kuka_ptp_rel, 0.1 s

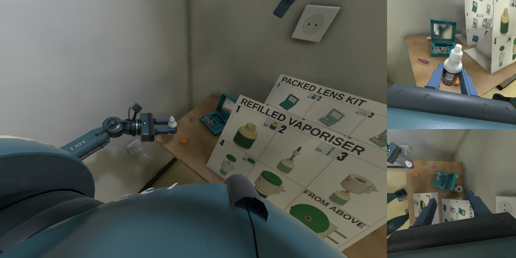R joints 106 15 -52 72 81 -109 157, 526 -50 479, 37 28 -89, 92 -22 32, 69. L joints -11 55 -6 113 -65 36 -73, 433 222 94, 54 -79 -29, -83 -55 -8, 35. Torso joints 381. Base. Head 17 49. Camera 104 23 506, 63 19 -75, 29 -96 0

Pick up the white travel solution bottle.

R: PTP_REL {A1 0.45, A2 1.01, A3 -2.42, A4 3.22, A5 4.94, A6 3.08, A7 1.18}
R: GRIP(38.3)
L: PTP_REL {A1 5.37, A2 1.91, A3 -3.79, A4 2.23, A5 -4.44, A6 -1.18, A7 6.18}
L: GRIP(0.0)
